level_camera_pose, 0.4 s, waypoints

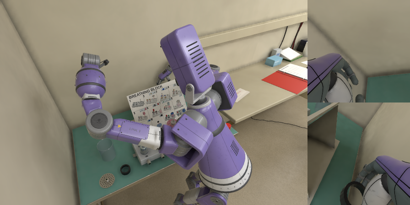R 35 750 1192, 0 100 1, -97 1 -25, 52, tips 15 12 124, 24 79 125, 6 78 125, -10 42 57. L -370 485 763, 0 100 0, 82 0 -57, 12, tips 17 -28 106, 17 -66 108, 6 -43 74, -10 -41 66. Base. Camera 910, -4 61 79, 100 7 0
R509687548500600501403501475052t500500500i500500500m500500500r500500500 L407621441500600500582500443012t500500500i500500500m500500500r500500500 B500500500

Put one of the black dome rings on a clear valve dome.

R498669536501600500401501483037t501514498i499493499m500492498r500501498 Lt500501500i500501500r500500499
